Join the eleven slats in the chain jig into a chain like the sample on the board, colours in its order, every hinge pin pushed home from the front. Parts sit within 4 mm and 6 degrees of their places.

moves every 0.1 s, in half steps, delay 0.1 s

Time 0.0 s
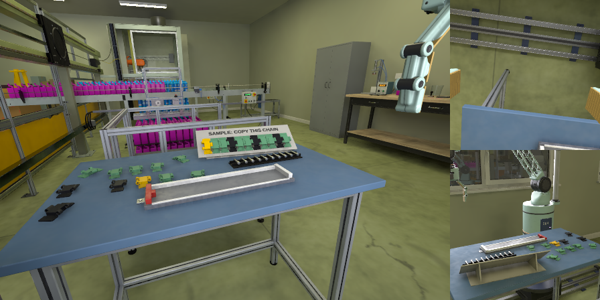C518 R599515348500600500405500470176e507368310

hold
R500504500
R500514500e500514500
R500528500e500530500
R500542500e500542500
R500552500e503546501
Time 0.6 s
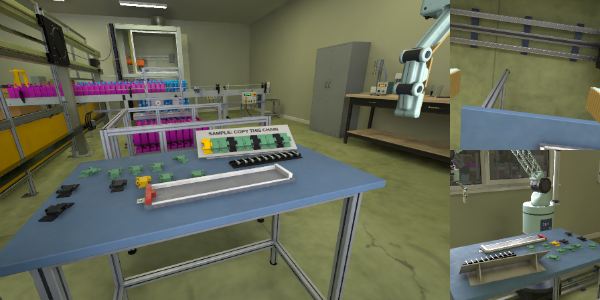C518 R599518348500600500405500470176e507371310

R500556500e505548502
R500550500e503546501
R500542500e500542500
R500540500e498542501
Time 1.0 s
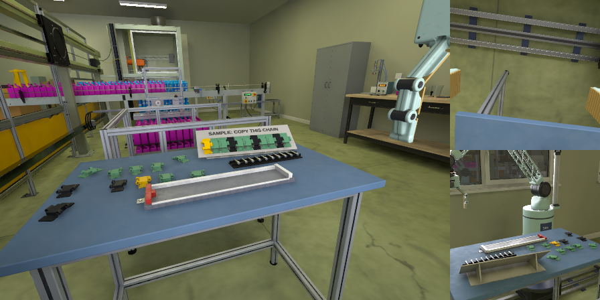C518 R599530348500600500405500470176e508383310

R500542500e500542500
R500542500e500542500
R500540500e500540500
R500538500e498540501
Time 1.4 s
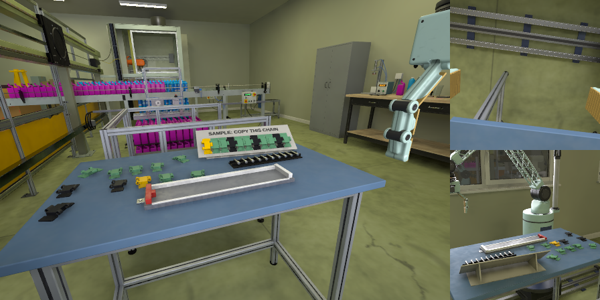C518 R599537348500600500405500470176e508389310

R500540500e498542501
R500542500e500542500
R500540500e500540500
R500530500e495536498
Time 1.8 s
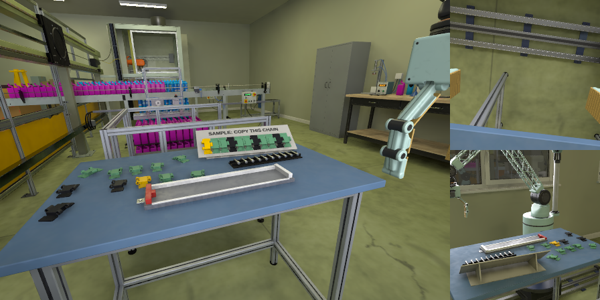C518 R600546348500600500405500470176e508398310

R500514500e495524498
hold
hold
hold
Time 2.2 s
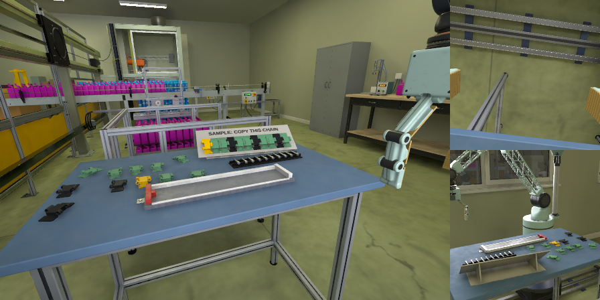C518 R599549348500600500405500470176e507403310

hold
R493502503500502500460
R480504509500506500460
R449506519500512500460
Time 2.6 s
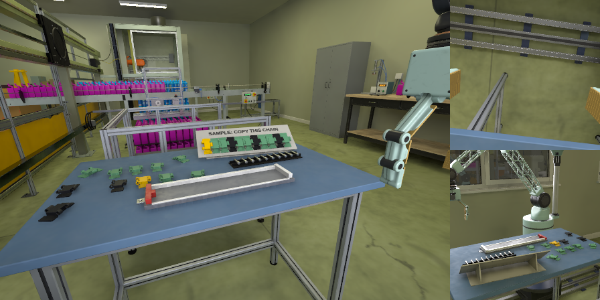C518 R599550348500600500405500470176e507403310

R420506531500518500460
R392506543500526500460
R377510547500530500460
R369512550501532502460
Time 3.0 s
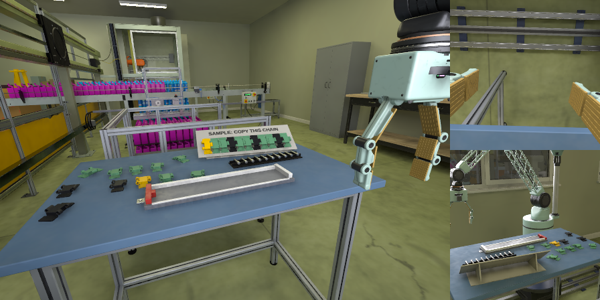C518 R581551355501600500401501486122e494395313

R369510550501532502460
R371510550500532504460
R369510550500532504466
R369512550502532506500
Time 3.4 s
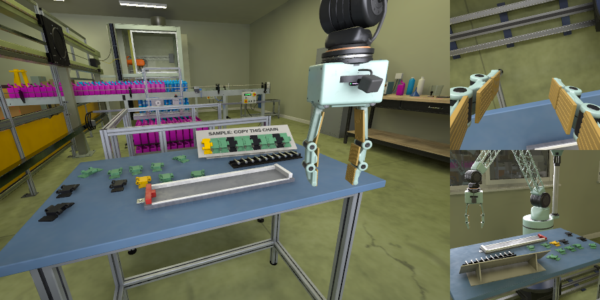C518 R558553364502600500400502506071e482390316

R367512549502532506500
R369510550502532506500
R372510552500532506500
R369512550502532506500
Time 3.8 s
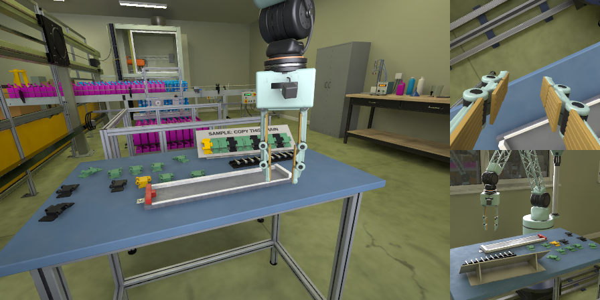C518 R531556375502600500404502529052e469385321

R369512550502532506500
R369512550502532506500
R370512552502530506500
R369512550502530506500
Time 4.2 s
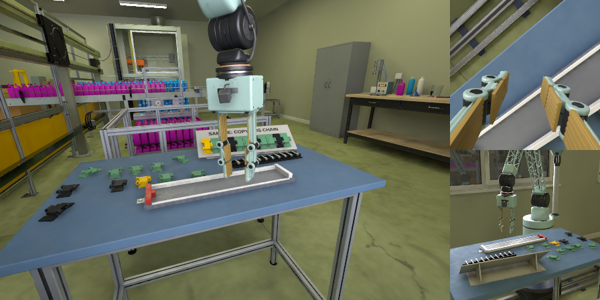C518 R504558385503600499414503551052e456383326

R369510550502532506500
R369512550503532507500
R370512552503532507500
R372512552503532507500
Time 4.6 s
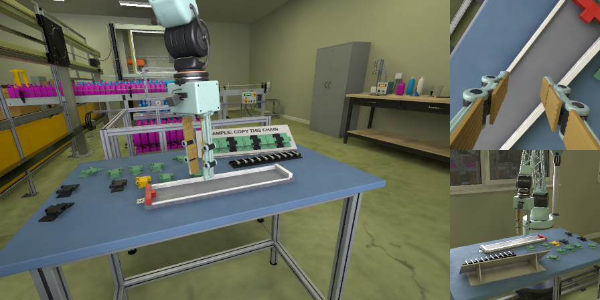C518 R477560395503600499428503569052e443382332

R370512552502532506500
R369512550502532506500
R369512550503530507500
R385510546503528507500
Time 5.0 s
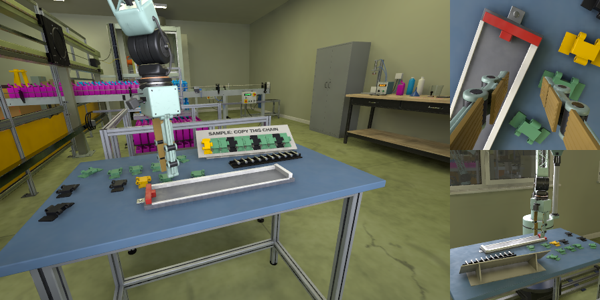C518 R450563406503600499446503584052e430383339

R402508541503524507500
R434506528501516508500
R464504513501508508500
R487502505
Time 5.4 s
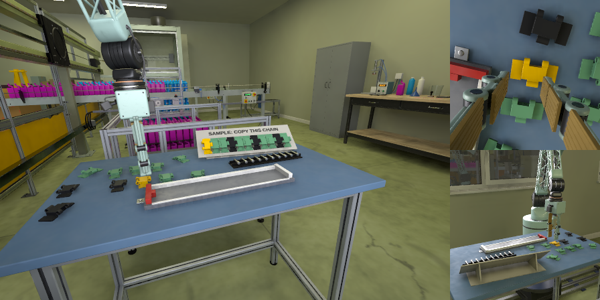C518 R430564413503600499461502592052e421385344

hold
hold
R501500502
hold
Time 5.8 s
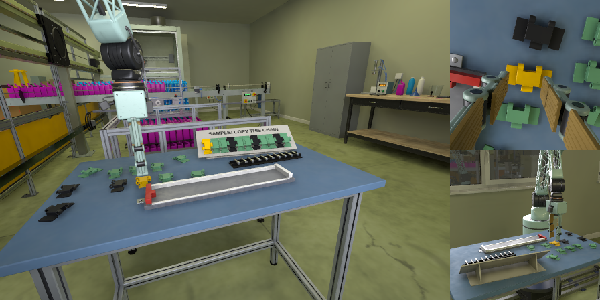C518 R429565414500600500462500593052e421385345

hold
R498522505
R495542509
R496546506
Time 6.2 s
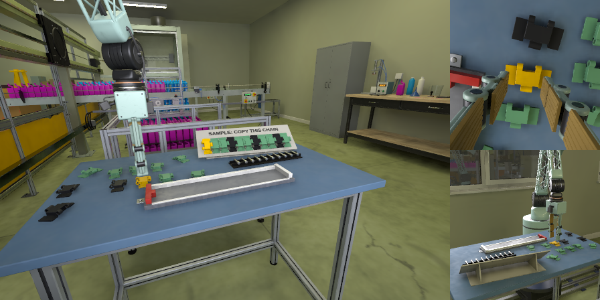C518 R429566415500600500462500593052e421386346

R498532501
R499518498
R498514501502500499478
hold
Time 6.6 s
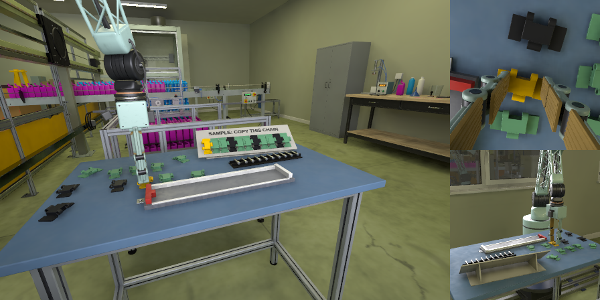C518 R428572415500600499462501593051e421389352

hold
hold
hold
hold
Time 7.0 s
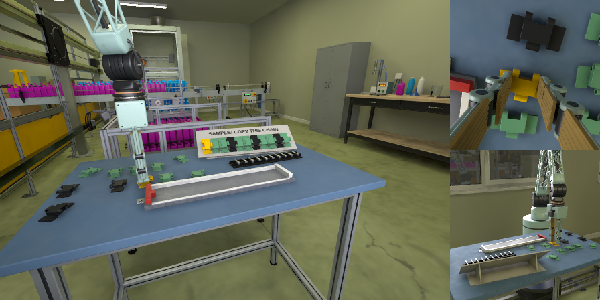C518 R428572416501600499462501593041e421389352

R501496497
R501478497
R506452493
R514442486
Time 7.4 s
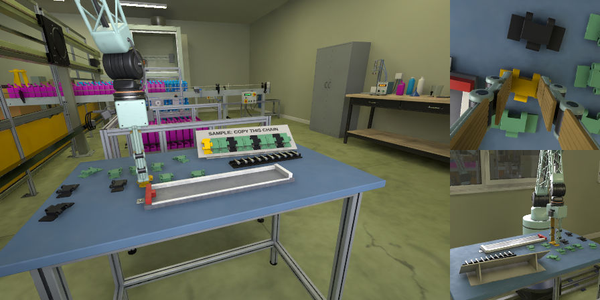C518 R428570415500600500462500593041e421388350

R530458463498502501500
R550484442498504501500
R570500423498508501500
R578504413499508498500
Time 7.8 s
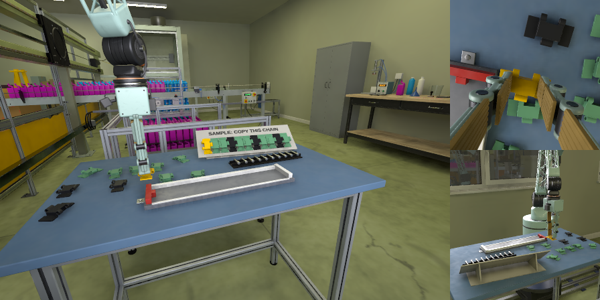C518 R434562408499600501463499593041e424382339

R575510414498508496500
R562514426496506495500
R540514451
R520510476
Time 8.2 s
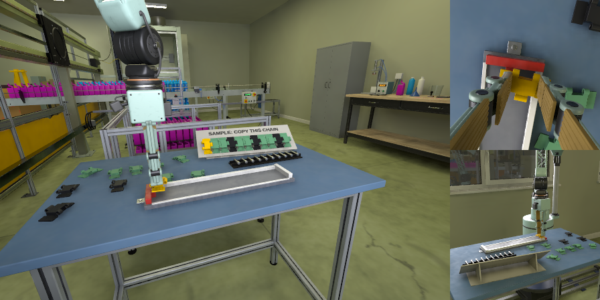C518 R449564392498600502468497595041e431379330

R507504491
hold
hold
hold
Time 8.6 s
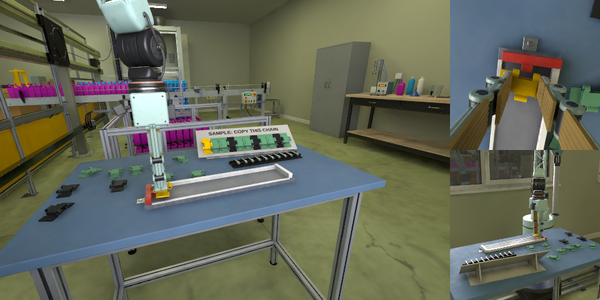C518 R451565388500600500469500595041e432380330

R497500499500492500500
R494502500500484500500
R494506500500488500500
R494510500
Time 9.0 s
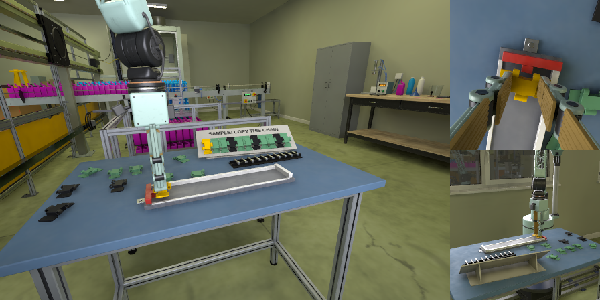C518 R450565388500600500462500593041e432380331

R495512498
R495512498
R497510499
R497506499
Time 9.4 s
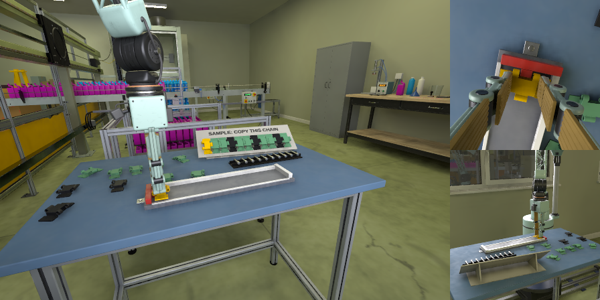C518 R450568388500600500462500592041e432380333

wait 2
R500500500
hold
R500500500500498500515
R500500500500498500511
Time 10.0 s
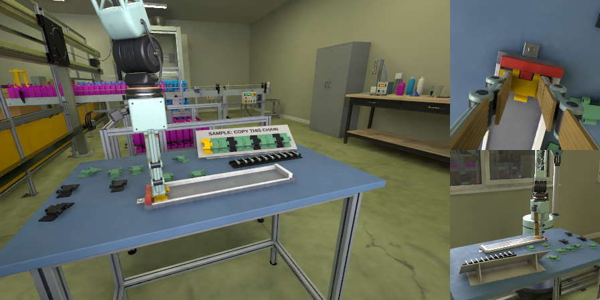C518 R449569388500600500462500592041e432381333

hold
hold
hold
hold
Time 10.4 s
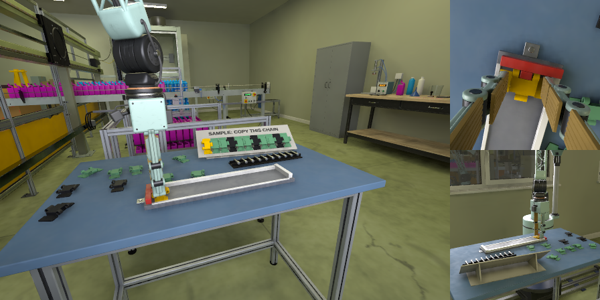C518 R449569388500600500461500592053e432381333

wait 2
R500488500
R498474501
R493468505500502500500
R483472511500506500500
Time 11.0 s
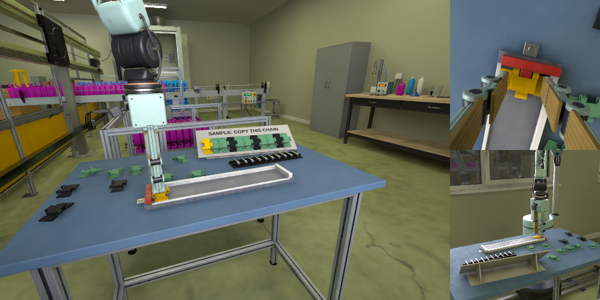C518 R449565388500600500461500592052e431380331

R458484529500512500500
R429494543500518500500
R404502560500524500500
R392500567501528502500
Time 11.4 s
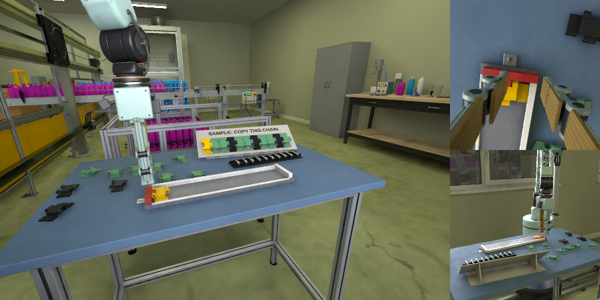C518 R438562395501600500471501596052e426379330

R386500569502530504500
R385502572502530506500
R383502573502530506500
R382502571502532506500
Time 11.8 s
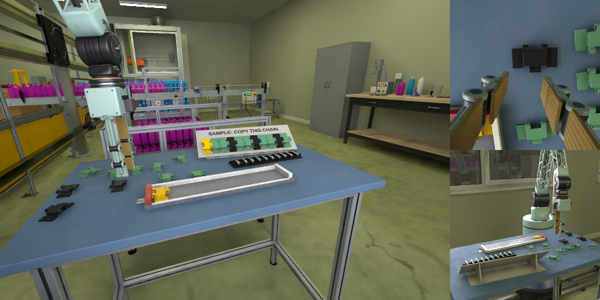C518 R415562409503600499492501600052e415382339

R382502571502532506500
R384500570502530506500
R385504572502530506500
R387508571503530507500
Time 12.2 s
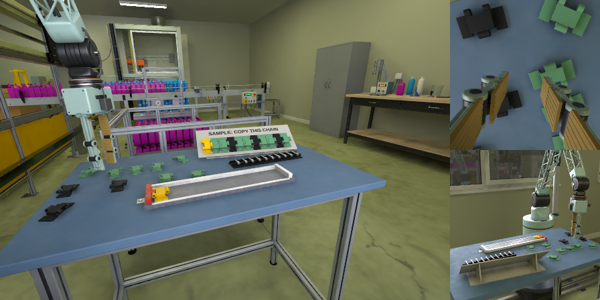C518 R389562425503600499517501598052e399389350

R395514566505528507500
R412520554504522505500
R441520536502514506500
R469514519502508506500
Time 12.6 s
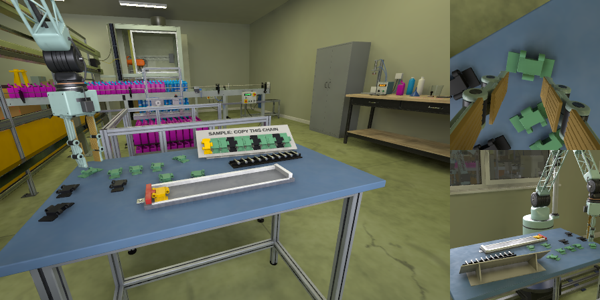C518 R370566437502600499533501594052e390395359

R490506506
R497502503
hold
hold
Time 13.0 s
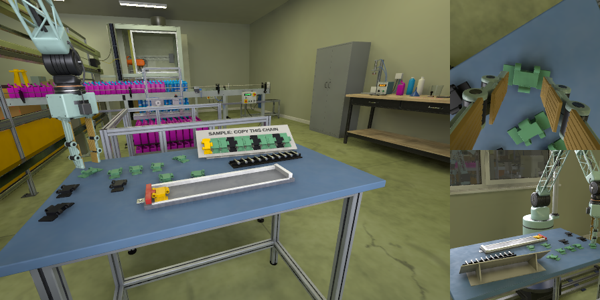C518 R369566438501600500534500594052e389396360

R500514500
R498528501500502500500
R498536501
R498530501
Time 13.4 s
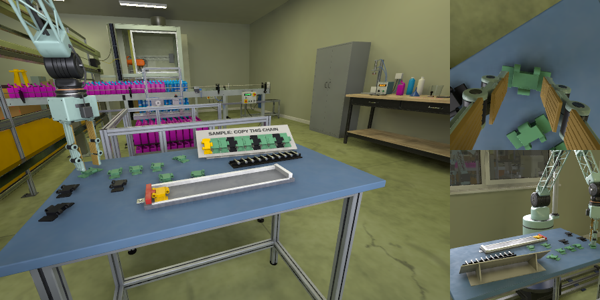C518 R369570438500600500535500594052e389397361

R500520500
R500512500
hold
hold
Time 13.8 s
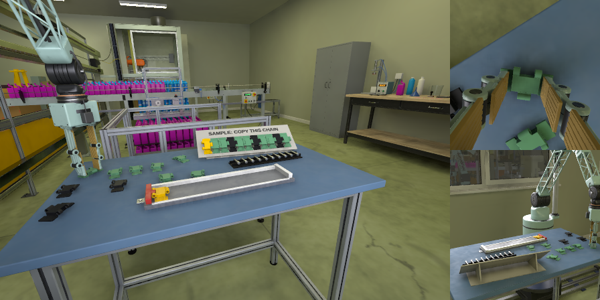C518 R369574438500600500535500594052e388399364

hold
R500500500500500500478
hold
hold
hold
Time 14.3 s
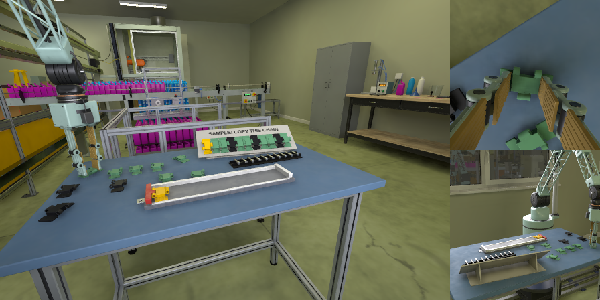C518 R369574438500600500535500594042e388399364

hold
hold
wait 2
R500482500
R502462499
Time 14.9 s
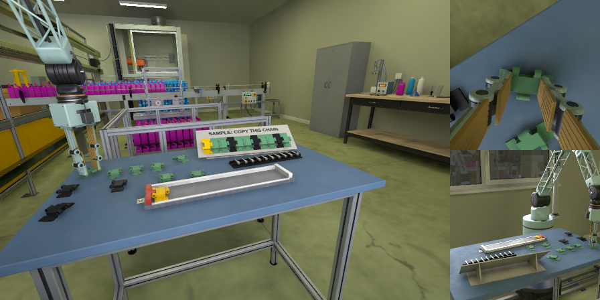C518 R369573438500600500535500594041e388398364

R507444497500498500500
R518444492500496500500
R543462478500490500500
R571484464498486501500
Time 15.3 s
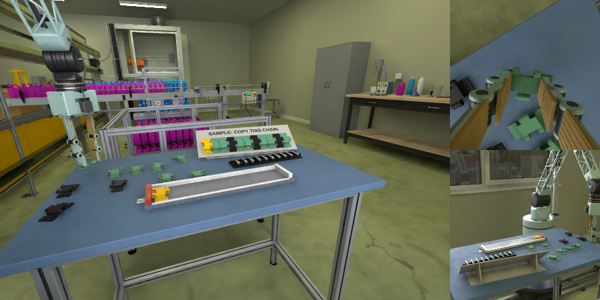C518 R371563437500600501533499594041e391394358

R595500453498480501500
R609500445497478499500
R614500441499476498500
R614500441498476496500
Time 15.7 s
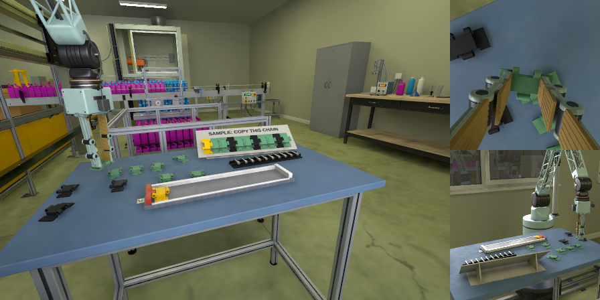C518 R391562427498600501519499598041e401389351

R614500441498476494500
R614500441498478494500
R614500441498476494500
R615500443498476494500
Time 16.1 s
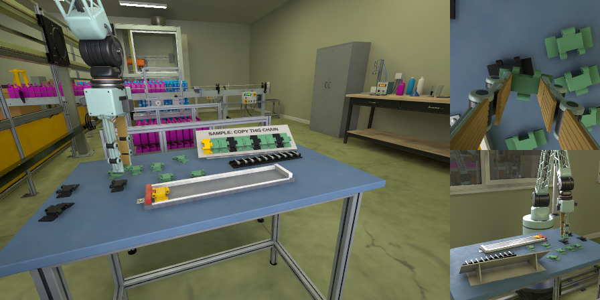C518 R415562414498600501502499600041e413384343

R615500443498476494500
R616500441498476494500
R614502441498476494500
R612504442495478493500
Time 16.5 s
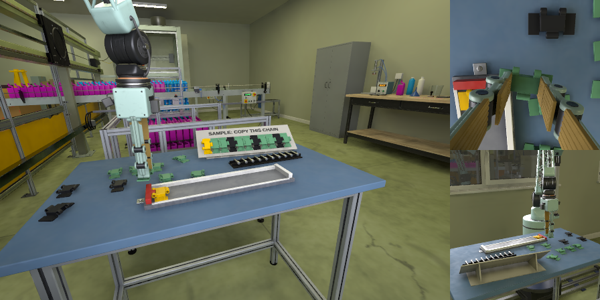C518 R438562403497600502484498599041e425381336

R604508448495480493500
R587514455497482493500
R559516469497488493500
R531510485498494494500
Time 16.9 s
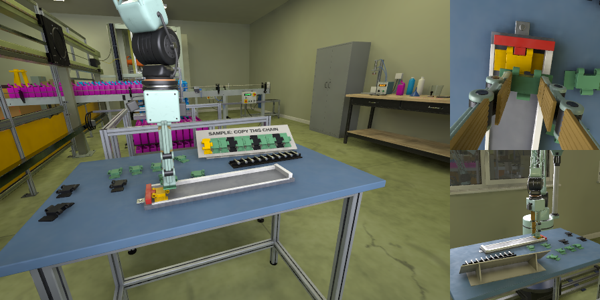C518 R458564392497600501471498596041e436381332

R511504495
hold
hold
hold
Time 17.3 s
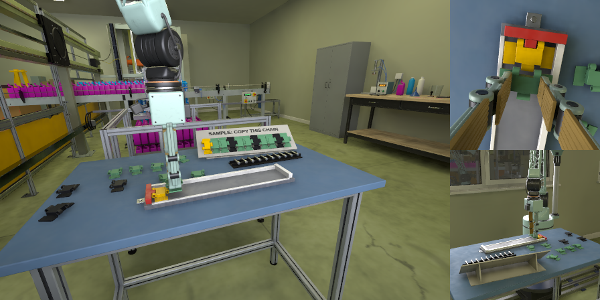C518 R461565391500600500469500595041e438381332

R500512500
R499524503500500500500
R499528503
R497522499
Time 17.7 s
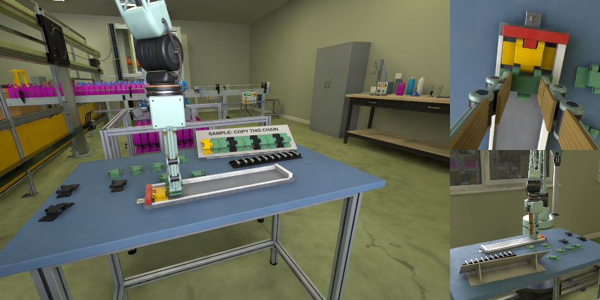C518 R461569392500600500469500595041e439383336

R497512499
R497506499
hold
hold
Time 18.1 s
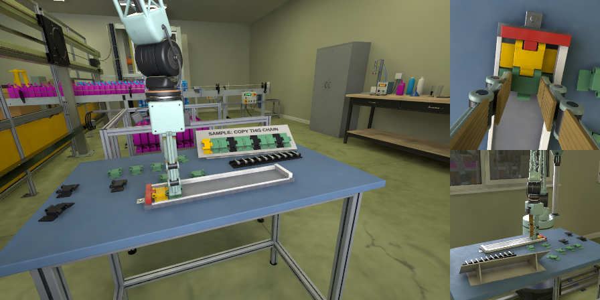C518 R460571391500600500469500595041e439383337

R500500500
hold
R500500500500500500514
R500500500500500500511
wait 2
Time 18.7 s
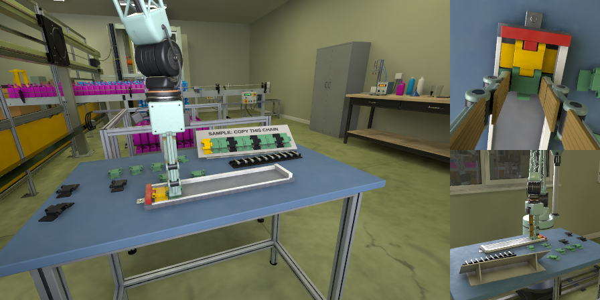C518 R460571391500600500469500595053e439383337

hold
hold
R500486500
R498470501
R493456505
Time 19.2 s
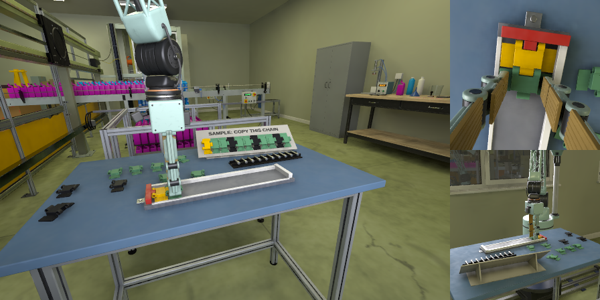C518 R460569391500600500469500595052e439383336

R485460515500498500500
R464474539
R440492564498496501500
R416502585498494501500
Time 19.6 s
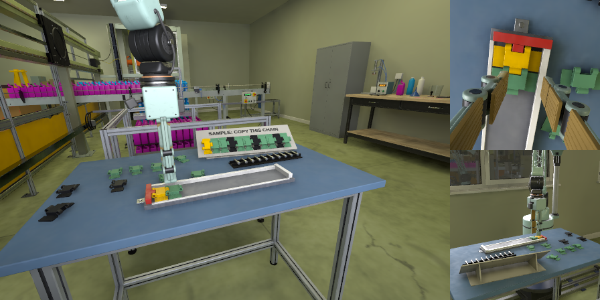C518 R453562399500600500468500595053e432381334

R406502596500494500500
R401500600501494502500
R400502603502492504500
R400504603504492505500
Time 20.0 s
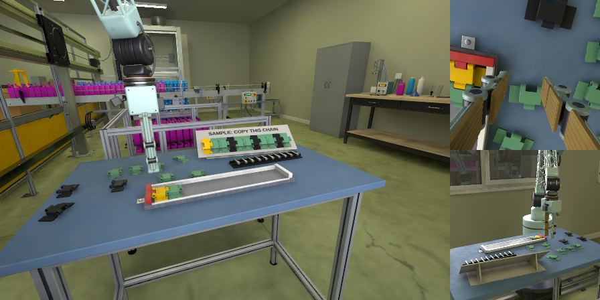C518 R436562416502600498464502593053e425384343

R401506600504494505500
R409514593504494505500
R424522577504494505500
R450520551
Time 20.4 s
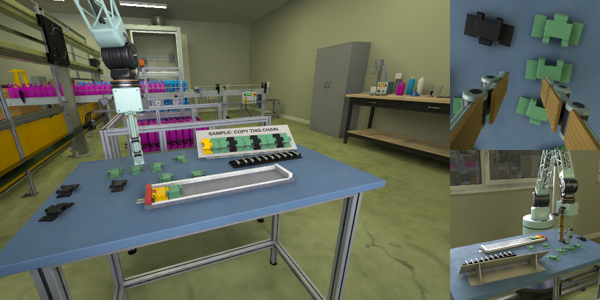C518 R417564436502600498460502592052e415391356

R473514529
R489506511
hold
hold
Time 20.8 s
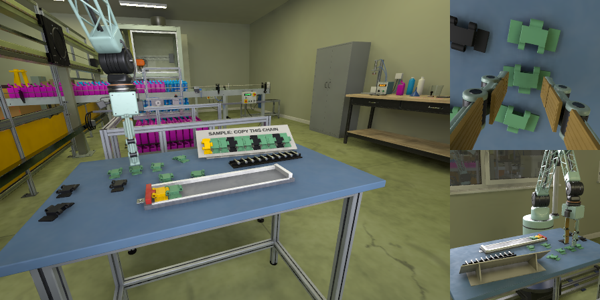C518 R411566441501600499459501591053e412395362

hold
R503514501500498500500
R503528501500496500500
R501536502
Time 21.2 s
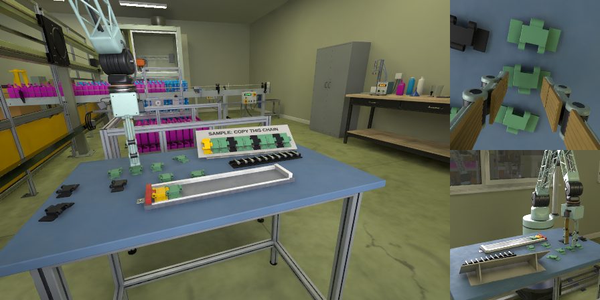C518 R412568441500600500458500591053e412395362

R500528500
R500520500
R500512500
R500504500
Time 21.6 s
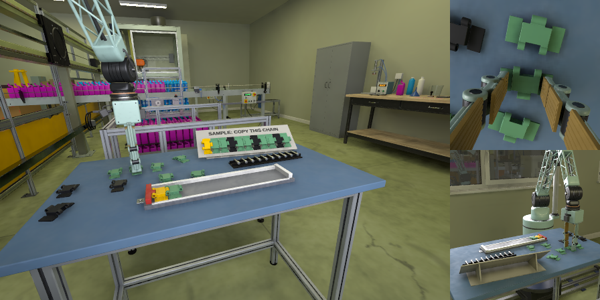C518 R412574441500600500457500590052e412398366

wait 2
R499500498500500500478
hold
R500500500
hold
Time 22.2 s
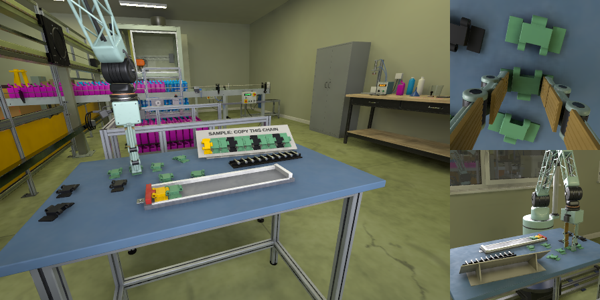C518 R411574441500600500457500590050e412398366

hold
hold
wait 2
R500482500
R502464499
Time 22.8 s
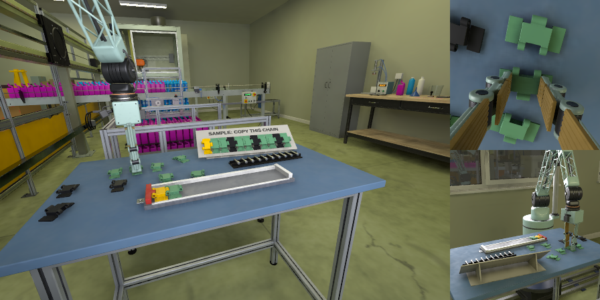C518 R412574441500600500457500590041e412398366

R507444495
R515444489500502500500
R537460469
R560486451498504501500
